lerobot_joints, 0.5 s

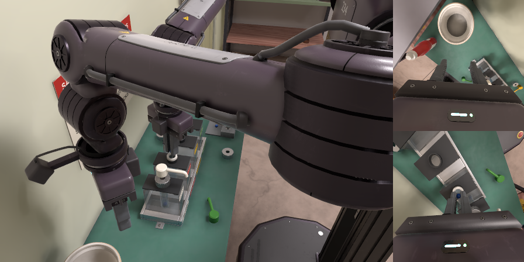R joints 97 -6 -111 73 -71 12 111, 470 86 888, 0 0 -100, -86 50 0, 9. L joints 124 59 -127 97 -81 15 -16, 482 364 994, 0 0 -100, 65 -76 0, 51. Torso joints 729. Base. Camera 285 657 1434, 16 -76 -63, -98 -21 0
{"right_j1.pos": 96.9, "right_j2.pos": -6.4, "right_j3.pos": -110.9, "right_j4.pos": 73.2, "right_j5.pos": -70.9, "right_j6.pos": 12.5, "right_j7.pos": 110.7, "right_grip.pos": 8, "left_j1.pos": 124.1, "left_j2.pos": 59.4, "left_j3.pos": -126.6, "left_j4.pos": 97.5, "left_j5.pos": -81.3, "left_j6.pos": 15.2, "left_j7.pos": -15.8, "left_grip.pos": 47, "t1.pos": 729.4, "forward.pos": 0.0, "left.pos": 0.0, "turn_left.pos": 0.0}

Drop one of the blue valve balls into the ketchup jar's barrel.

{"right_j1.pos": 95.9, "right_j2.pos": -6.7, "right_j3.pos": -111.5, "right_j4.pos": 72.5, "right_j5.pos": -70.3, "right_j6.pos": 11.9, "right_j7.pos": 110.4, "right_grip.pos": 6, "left_j1.pos": 124.1, "left_j2.pos": 59.4, "left_j3.pos": -126.6, "left_j4.pos": 97.5, "left_j5.pos": -81.3, "left_j6.pos": 15.2, "left_j7.pos": -15.8, "left_grip.pos": 47, "t1.pos": 729.4, "forward.pos": 0.0, "left.pos": 0.0, "turn_left.pos": 0.0}
